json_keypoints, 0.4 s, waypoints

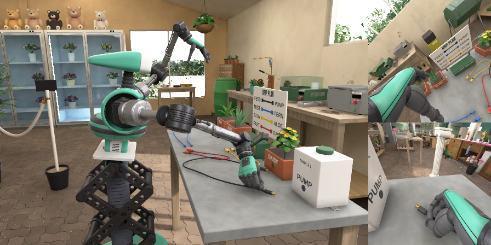R 568 -450 861, 41 -28 -86, -54 -84 2, 0, tips 17 43 107, 19 52 108, 7 45 63, -10 43 56, -22 42 51. L 452 206 1361, 0 0 -100, -100 0 0, 96, tips 15 12 123, 21 -106 124, 4 -106 125, -13 -107 122, -28 -104 102. Base. Camera 148 -1309 1324, 14 97 -21, 99 -14 -2
{"right": {"points": [518.5, -416.4, 964.5, 573.6, -442.0, 860.6, 562.8, -458.8, 860.9], "thumb": [17.1, 43.3, 106.9], "index": [19.2, 52.1, 108.0], "middle": [6.9, 45.0, 63.0], "ring": [-10.4, 42.8, 55.9], "little": [-21.9, 41.5, 50.9]}, "left": {"points": [451.8, 206.6, 1481.0, 393.9, 206.2, 1361.0, 509.9, 206.3, 1361.1], "thumb": [15.0, 12.0, 123.1], "index": [21.1, -105.7, 124.2], "middle": [4.0, -106.2, 125.3], "ring": [-12.6, -106.9, 121.5], "little": [-28.1, -104.4, 102.2]}, "base": [0.0, 0.0, 0.000]}

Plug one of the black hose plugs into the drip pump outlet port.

{"right": {"points": [507.9, -465.7, 985.1, 569.1, -468.9, 881.4, 563.3, -488.0, 880.5], "thumb": [20.1, 57.3, 95.9], "index": [22.2, 38.1, 98.0], "middle": [6.9, 45.0, 62.0], "ring": [-10.7, 43.1, 55.8], "little": [-21.9, 42.5, 49.9]}, "left": {"points": [450.9, 206.3, 1481.7, 393.1, 206.0, 1361.6, 509.1, 206.1, 1361.9]}, "base": [0.4, -0.2, 0.001]}
